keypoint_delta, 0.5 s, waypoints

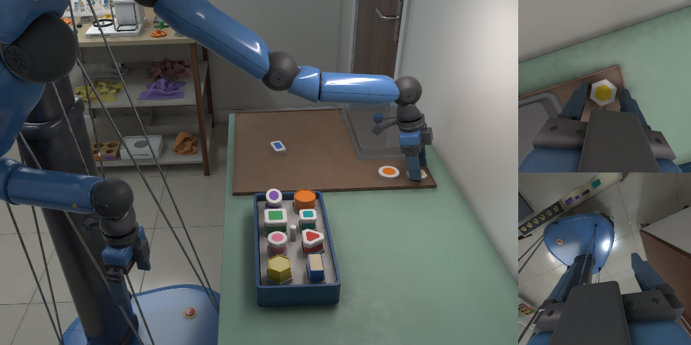R -290 782 750, 0 100 0, -23 0 -97, 94. L 405 757 1117, 24 96 -12, -44 0 -90, 61. Base. Camera 793, -2 56 83, 100 3 0

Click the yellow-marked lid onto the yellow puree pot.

R500500500 L499512501512501522490500477 B500500500
